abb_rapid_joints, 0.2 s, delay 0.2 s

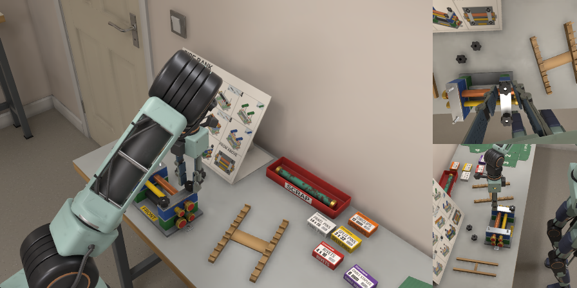R joints 19 43 50 106 -41 52 -135, 485 148 123, 0 0 -100, 10 -100 0, 38. Torso joints 427. Base. Camera -139 -493 974, 59 51 -63, 66 -75 0
MoveAbsJ [19.1,42.5,49.6,106.0,-41.1,51.6,-135.3], vmax, fine, tool0;
g_MoveTo 38.2;
Set_torso [426.5];
Set_base [0.0,0.0,0.0];

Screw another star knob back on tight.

MoveAbsJ [17.2,41.0,46.4,106.0,-38.2,50.2,-123.7], vmax, fine, tool0;
g_MoveTo 21.2;
Set_base [0.0,0.1,0.0];
